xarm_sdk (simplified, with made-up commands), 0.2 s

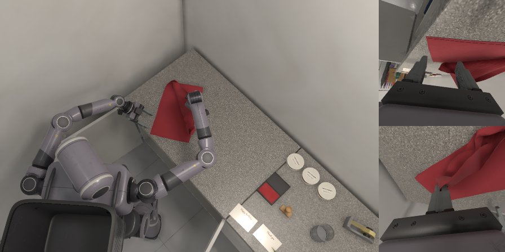R 562 -420 1016, 36 8 -93, -79 55 -26, 3. L 474 -180 952, -16 -68 -71, 96 -28 6, 65. Camera -214 -472 2509, 39 4 -92, 6 -100 -1
right.set_servo_cartesian([561.9, -419.6, 1015.7, -164.3, 15.1, -120.6])
right.set_gripper_position(23)
left.set_servo_cartesian([474.3, -180.5, 951.6, 175.3, 44.3, 70.5])
left.set_gripper_position(588)

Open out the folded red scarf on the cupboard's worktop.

right.set_servo_cartesian([563.3, -429.3, 1015.9, -163.9, 16.1, -122.2])
right.set_gripper_position(0)
left.set_servo_cartesian([474.6, -189.9, 945.2, 180.0, 46.2, 77.9])
